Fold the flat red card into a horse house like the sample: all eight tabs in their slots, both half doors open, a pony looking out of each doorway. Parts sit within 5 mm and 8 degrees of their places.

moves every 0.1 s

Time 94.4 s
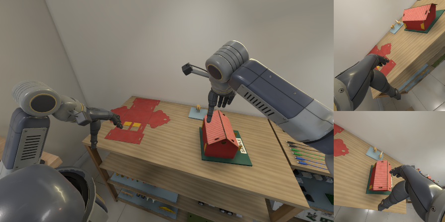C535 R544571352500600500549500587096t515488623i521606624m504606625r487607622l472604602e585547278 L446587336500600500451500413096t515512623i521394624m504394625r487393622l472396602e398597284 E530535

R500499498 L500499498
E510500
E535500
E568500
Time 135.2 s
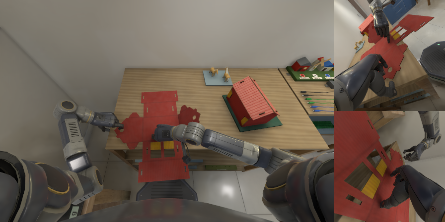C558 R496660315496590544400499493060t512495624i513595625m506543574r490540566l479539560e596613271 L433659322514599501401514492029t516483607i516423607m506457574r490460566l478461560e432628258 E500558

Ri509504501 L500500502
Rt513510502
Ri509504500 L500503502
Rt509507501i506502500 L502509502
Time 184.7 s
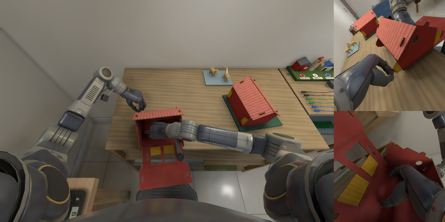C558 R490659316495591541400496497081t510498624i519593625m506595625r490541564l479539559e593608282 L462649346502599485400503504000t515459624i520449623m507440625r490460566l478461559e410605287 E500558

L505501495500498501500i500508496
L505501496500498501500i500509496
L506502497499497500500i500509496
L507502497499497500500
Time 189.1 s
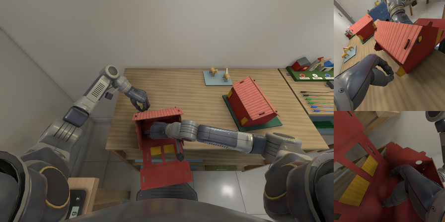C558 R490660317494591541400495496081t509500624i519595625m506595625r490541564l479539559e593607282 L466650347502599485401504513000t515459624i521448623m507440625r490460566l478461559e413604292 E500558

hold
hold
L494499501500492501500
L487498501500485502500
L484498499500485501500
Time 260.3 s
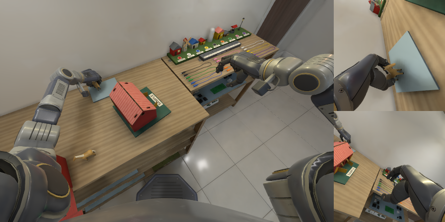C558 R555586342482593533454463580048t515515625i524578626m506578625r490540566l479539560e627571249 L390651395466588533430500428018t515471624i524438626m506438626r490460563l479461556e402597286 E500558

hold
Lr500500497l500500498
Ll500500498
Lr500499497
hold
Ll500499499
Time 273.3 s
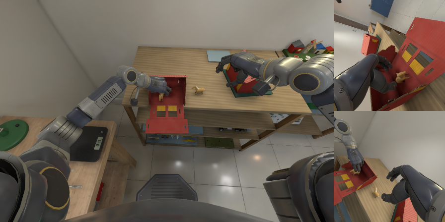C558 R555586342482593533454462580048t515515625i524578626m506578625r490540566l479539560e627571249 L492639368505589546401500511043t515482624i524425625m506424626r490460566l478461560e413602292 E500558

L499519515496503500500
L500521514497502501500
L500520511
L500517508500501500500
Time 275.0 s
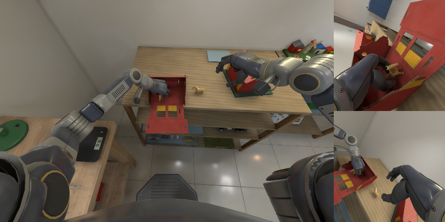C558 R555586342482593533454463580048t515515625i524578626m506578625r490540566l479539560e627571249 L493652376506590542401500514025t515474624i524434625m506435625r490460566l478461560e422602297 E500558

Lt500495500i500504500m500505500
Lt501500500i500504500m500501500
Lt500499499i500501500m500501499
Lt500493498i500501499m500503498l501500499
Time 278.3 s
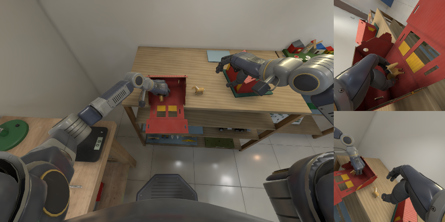C558 R555586342482593533454462580048t515515625i524578626m506578625r490540566l479539560e627571249 L493652375498591542400500496023t515473624i524435625m506436625r490457556l478458551e420603295 E500558

Lt500507500i500492500m500491500r500501502l500501501
Lt500508500i500491500m500490500r501503503l501502505
Li500494500r500502506l500501503
Lr500501504l501502503
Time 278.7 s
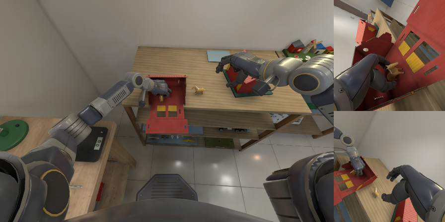C558 R555586342482593533454463580048t515515625i524578626m506578625r490540566l479539560e627571249 L493652375498591542400500496040t515481624i524425625m506426625r490460559l478460554e420603295 E500558

Ll501502503
Lr500500502
Lr500500502
Lr500500502l500500502
Lr500500502
Lr500500502
Ll500499501
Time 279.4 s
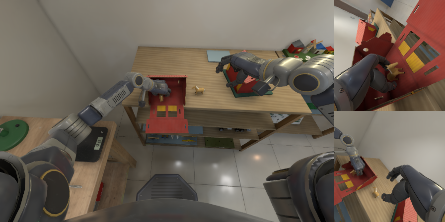C558 R555586342482593533454463580048t515515625i524578626m506578625r490540566l479539560e627571249 L493652375498591542400500496042t515482624i524425625m506425625r490460565l478461559e420603295 E500558

hold
hold
L500496497
L500491495
L499484492
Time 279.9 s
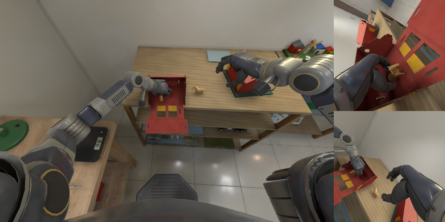C558 R555586342482593533454463580048t515515625i524578626m506578625r490540566l479539560e627571249 L493650374499591542400500496042t515482624i524425625m506425625r490460566l478461559e419603294 E500558

L499477488
L500472486
L500470485
L500477488
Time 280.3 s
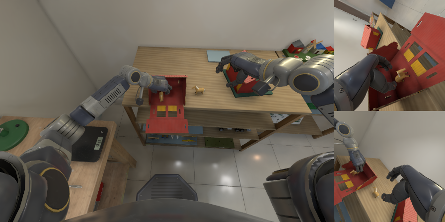C558 R555586342482593533454462580048t515515625i524578626m506578625r490540566l479539560e627571249 L493638368499590543400500496042t515482624i524425625m506425625r490460565l478461559e415602294 E500558

L500489494
hold
hold
hold
L499499499
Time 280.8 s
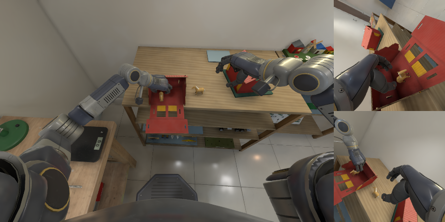C558 R555586342482593533454463580048t515515625i524578626m506578625r490540566l479539560e627571249 L493637368498591542400500496042t515482624i524425625m506425625r490460566l478461559e414601293 E500558

L499501500
L498510504500503500500
L497519508500505500500e504500503
L498522509501505500500e505500504
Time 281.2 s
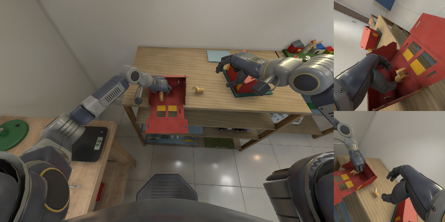C558 R555586342482593533454462580048t515515625i524578626m506578625r490540566l479539560e627571249 L492641370500591542400500500042t515482624i524425625m506425625r490460566l478461559e415601294 E500558

L498521509
L499518508500501500500
L500515506
L500513504
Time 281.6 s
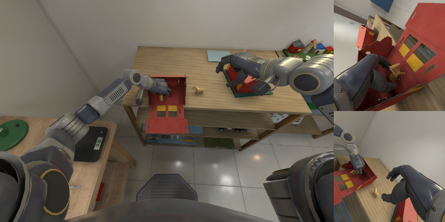C558 R555586342482593533454463580048t515515625i524578626m506578625r490540566l479539560e627571249 L492649374501591542400500503042t515482624i524425625m506425625r490460566l478461559e418602295 E500558

L499510503
L499505502
hold
hold
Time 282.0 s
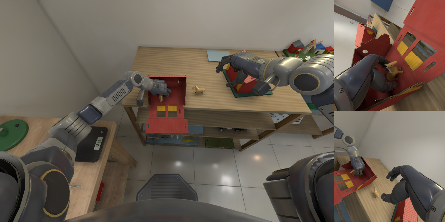C558 R555586342482593533454463580048t515515625i524578626m506578625r490540566l479539560e627571249 L492652375501591543400500503042t515482624i524425625m506425625r490460566l478461559e420603295 E500558

hold
Lt500495500i500505500m500505500
hold
Lt500495500i500505500m500505500
Lt500496500i500505500m500505500
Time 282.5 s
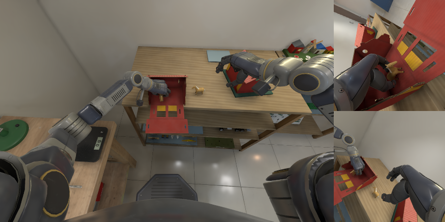C558 R555586342482593533454463580048t515515625i524578626m506578625r490540566l479539560e627571249 L492652375501590543400500503031t515476624i524431625m506430625r490460566l478461559e420603295 E500558

Lt500496500i500505500m500505500
Lt500496500i500505500m500505500
Lt500495500i500505500m500505500
Lt500495500i500505500m500505500
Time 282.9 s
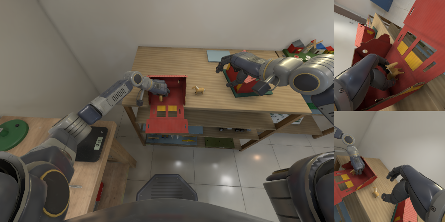C558 R555586342482593533454463580048t515515625i524578626m506578625r490540566l479539560e627571249 L492652375501590543400500503021t515472625i524436626m506437626r490460566l478461559e420603295 E500558

Lt500500499i500501500m500505500
Lt500496499i500502499m500501499
Lt501491497i499504498m500502498r500499499l501500499
Lt501486497i499506498m500504498r500500497l501500497
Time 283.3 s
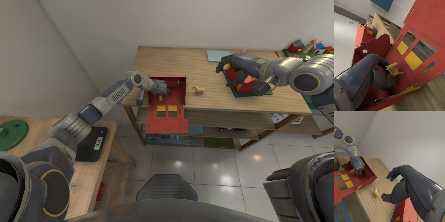C558 R555586342482593533454463580048t515515625i524578626m506578625r490540566l479539560e627571249 L492652375501591543400500503020t515472624i524437625m506438625r490460565l479461559e420603295 E500558

Lm500505498r500500497
Lr500500497l501500497
Lr500500497
Lr500500497l500500498
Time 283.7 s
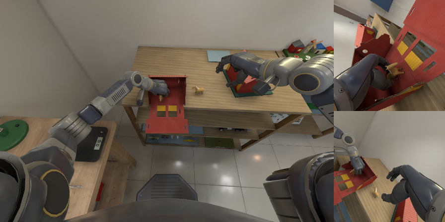C558 R555586342482593533454462580048t515515625i524578626m506578625r490540566l479539560e627571249 L492652375501590543400500503019t515471624i524437625m507438625r490460561l479461555e420603295 E500558

Lr500500497l500500498
hold
Lr500499498l500499498
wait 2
L500498499t502489497r499499499l500499499
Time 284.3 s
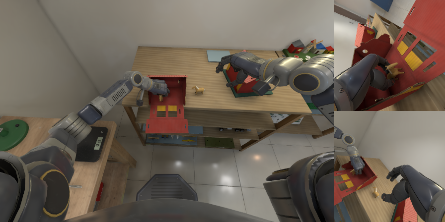C558 R555586342482593533454463580048t515515625i524578626m506578625r490540566l479539560e627571249 L492652375501591543400500503019t515471624i524437625m507438625r490459558l479460552e420603295 E500558

hold
L501498499
L501499499r500499499l500499499
hold
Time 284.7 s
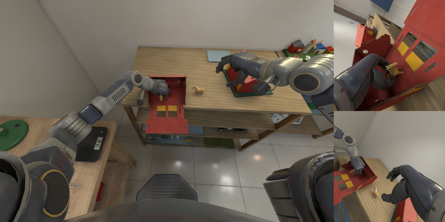C558 R555586342482593533454463580048t515515625i524578626m506578625r490540566l479539560e627571249 L493652375501591543400500503019t515471624i524437625m507438625r490458556l478458551e420603296 E500558

L500501499
hold
hold
L499499499
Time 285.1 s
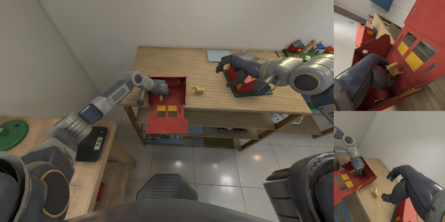C558 R555586342482593533454462580048t515515625i524578626m506578625r490540566l479539560e627571249 L493652375501590543400500503019t515471624i524437625m507438625r490458556l478458551e420603296 E500558

hold
Lt501492498i499505499m500504499r500499500
Lt500497500i500502500m500501500
Lt500501500i500499500m500499500r500501500
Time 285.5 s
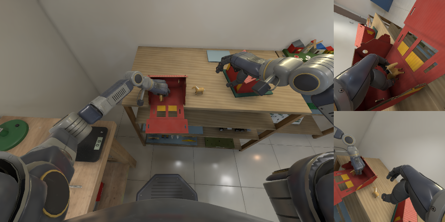C558 R555586342482593533454463580048t515515625i524578626m506578625r490540566l479539560e627571249 L493652375501590543400500503020t515472625i524437626m507437625r490457556l478458551e420603296 E500558

Lt500502500i500498500m500498500r500501500
Lt500503500i500496500m500497500
Lt500504500i500496500m500496500
Lt500508500i500490500m500489500r500500503l500502503
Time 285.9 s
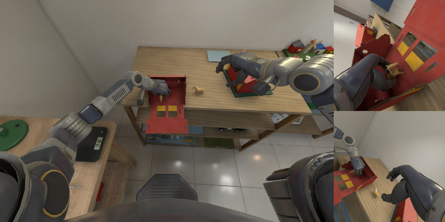C558 R555586342482593533454463580048t515515625i524578626m506578625r490540566l479539560e627571249 L493652375501591543400500503029t515476625i524432626m507433625r490458556l478458551e420603296 E500558

Lr500501503l500501503
Lr500501507l501502505
Ll501500503
Lr500500504l500500503
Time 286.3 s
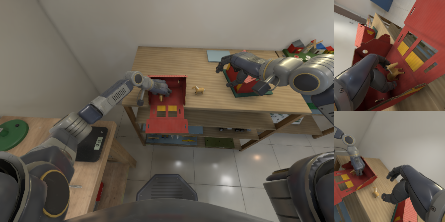C558 R555586342482593533454462580048t515515625i524578626m506578625r490540566l479539560e627571249 L493652375501591543400500503042t515481625i524424626m507424625r490460563l478460556e420603296 E500558

Lr500500502l500500502
Lr500500502
Ll500500501
Lr500500501l500500501
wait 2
Ll501501501
hold
L499494496
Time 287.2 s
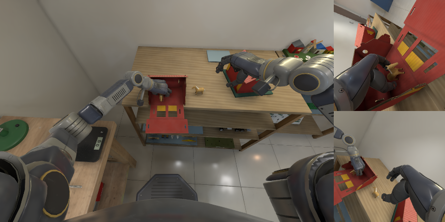C558 R555586342482593533454463580048t515515625i524578626m506578625r490540566l479539560e627571249 L493652375501591542400500503042t515482625i524424626m507424625r490460566l479461560e420603296 E500558

L499487493
L499479490
L499474487
L499471485e488493499
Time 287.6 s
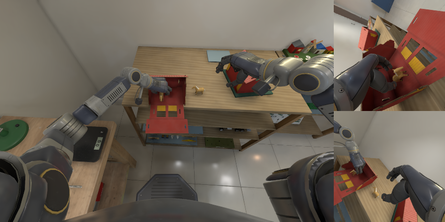C558 R555586342482593533454462580048t515515625i524578626m506578625r490540566l479539560e627571249 L493642370501590543400500503042t515482625i524424626m507424625r490460566l479461560e417602295 E500558

L498472486e489492500
L499483491e494495501
L500494497
hold
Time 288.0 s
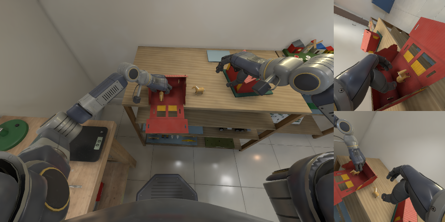C558 R555586342482593533454462580048t515515625i524578626m506578625r490540566l479539560e627571249 L493636368501590543400500503042t515482625i524424626m507424625r490460566l479461560e414599295 E500558

hold
L499479493t500503500i500497500m500497500
L498458487
L495452484500498498500
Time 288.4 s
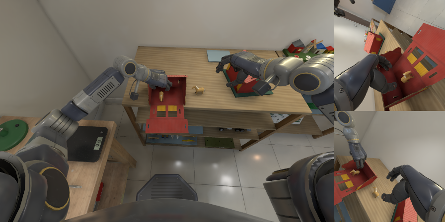C558 R555586342482593533454463580048t515515625i524578626m506578625r490540566l479539560e627571249 L492625364501590543400500503047t515484625i524422626m507422626r490460566l479461560e412597295 E500558

L491455483499495497500e487487500
L484462485498491495500e484492493
L478471486497487492500e483500485
L475478487496485491500
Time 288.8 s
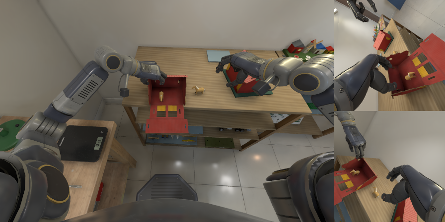C558 R555586342482593533454462580048t515515625i524578626m506578625r490540566l479539560e627571249 L485609358503592540401509486048t515484625i524422626m507421626r490460566l479461560e404594292 E500558

L475482488496485491500
L475484489497485491500
L475485489497485491500
L475485489497486491500
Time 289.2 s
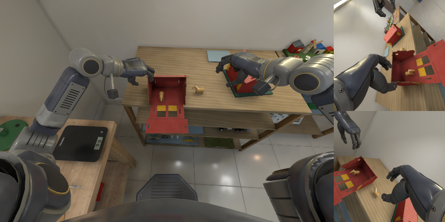C558 R555586342482593533454462580048t515515625i524578626m506578625r490540566l479539560e627571249 L474602353508593537409522464048t515484625i524422626m507421625r490460566l479461560e399599282 E500558

L475485489497486492500
L475485489496485492500
L476485488496485492500
L476484488497485491500e494504481
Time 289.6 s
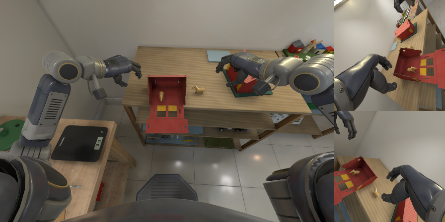C558 R555586342482593533454463580048t515515625i524578626m506578625r490540566l479539560e627571249 L463596348512593534424530443048t515484625i524422626m507421625r490460566l479461560e397602273 E500558

L475484489497485491500
L475484489497486492500
L476485488497486492500
L476485488497485491500
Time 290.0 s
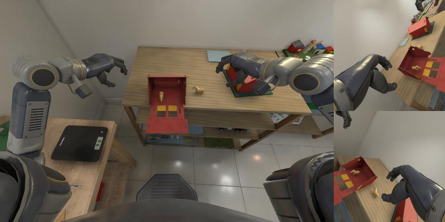C558 R555586342482593533454463580048t515515625i524578626m506578625r490540566l479539560e627571249 L453589344517593533443537426048t515484625i524422626m507421625r490460566l479461560e395604265 E500558

L477486489497486492500
L486491493498492496500
L495497497
L500499500500500500500
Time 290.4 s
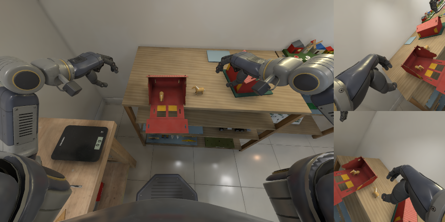C558 R555586342482593533454463580048t515515625i524578626m506578625r490540566l479539560e627571249 L448586342519593533453538420048t515484625i524422626m507421625r490460566l479461560e395605261 E500558

hold
hold
L500500498500500500500
R499502501500501499500
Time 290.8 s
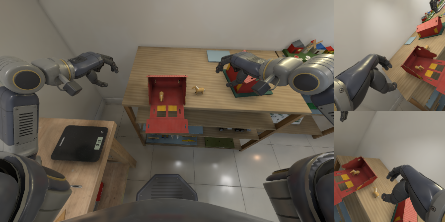C558 R555586342482593533454463580048t515515625i524578626m506578625r490540566l479539560e627571249 L448586342519593533454538420048t515484625i524422626m507421625r490460566l479461560e394605261 E500558

R496516513498505495500
R493530526496510491500
R491536533495512489500
R490537533495512488500
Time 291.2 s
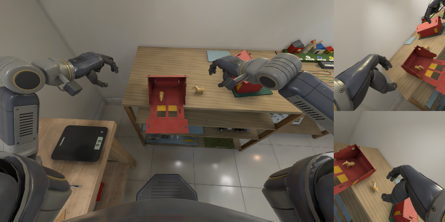C558 R552600354499596528461474589048t515515625i524578626m506578625r490540566l479539560e624570264 L448586342519593533454538420048t515484625i524422626m507421625r490460566l479461560e394605261 E500558

R490538532495512488500
R491537532495512489500e474505551
R492537532495512489500e470503549
R492538532495512488500e465504547
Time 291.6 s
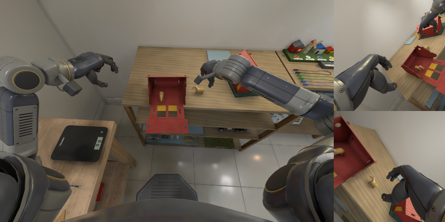C558 R549616368520596518475487596048t515515625i524578626m506578625r490540566l479539560e613572287 L448586342519593533454538420048t515484625i524422626m507421625r490460566l479461560e394605261 E500558

R491538532495512488500e460506544
R491538533495513488500e455507541
R492539533495513488500e450508537
R493536530496511489500e450509530
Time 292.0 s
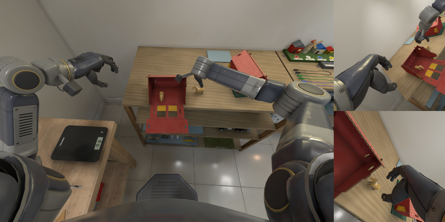C558 R546634383539592505492498600048t515515625i524578626m506578625r490540566l479539560e594575305 L448586341519593533453538420048t515484625i524422626m507421625r490460566l479461560e395605261 E500558

R496522517498506493500e468505517
R499507504
hold
hold
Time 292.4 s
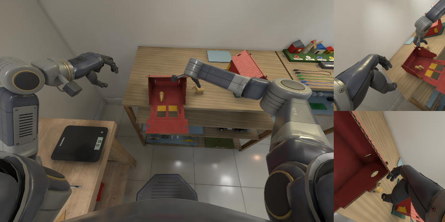C558 R546637386543590502495500600048t515515625i524578626m506578625r490540566l479539560e586576309 L448586341519593533453538420048t515484625i524422626m507421625r490460566l479461560e395605261 E500558

hold
hold
R501500500
R502500500 L500499499
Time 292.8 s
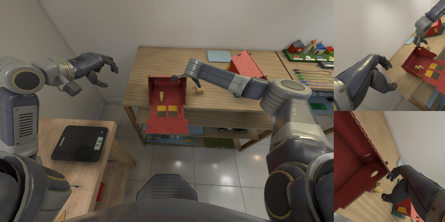C558 R546637386543590502495500600048t515515625i524578626m506578625r490540566l479539560e586576309 L448586341519593533454538420048t515484625i524422626m507421625r490460566l479461560e395605261 E500558

R502500499500501500500
R501499499
hold
hold
R504510499500498500500
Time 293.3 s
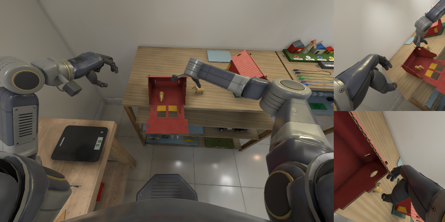C558 R546637386543590502496500600048t515515625i524578626m506578625r490540566l479539560e586576309 L448586341519593533454538420048t515484625i524422626m507421625r490460566l479461560e395605261 E500558

R509521498500497500500
R511524498500497500500
R510522499
R510519500
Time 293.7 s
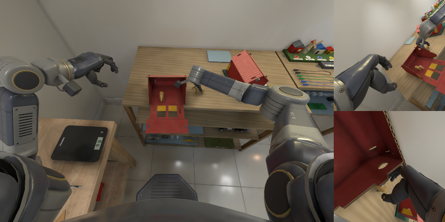C558 R550647386543590503492500600048t515515625i524578626m506578625r490540566l479539560e588581306 L448586341519593533453538420048t515484625i524422626m507421625r490460566l479461560e395605261 E500558

R508516499
R506512499e501503498
R505510499e500501499
hold
